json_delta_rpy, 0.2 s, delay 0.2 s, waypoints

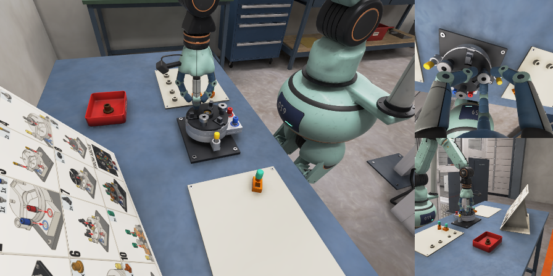R 424 32 107, 0 0 -100, -25 -97 0, 27, tips 0 -21 146, 19 11 146, -19 11 146. Base. Camera 565 538 453, -25 -69 -68, -95 30 4

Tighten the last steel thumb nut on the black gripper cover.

{"arm": {"position": {"x": 0.0, "y": 0.0, "z": 1.0}, "rotation": {"roll": 0.0, "pitch": 0.0, "yaw": 29.5}, "grip": 0.21, "thumb": {"thumb_x": 0.0, "thumb_y": -2.0, "thumb_z": 0.0}, "index": {"index_x": 0.9, "index_y": -0.1, "index_z": 0.0}, "middle": {"middle_x": -0.3, "middle_y": -0.3, "middle_z": -0.1}}, "base": {"forward": -0.5, "left": 0.2, "turn_left": 0.0}}
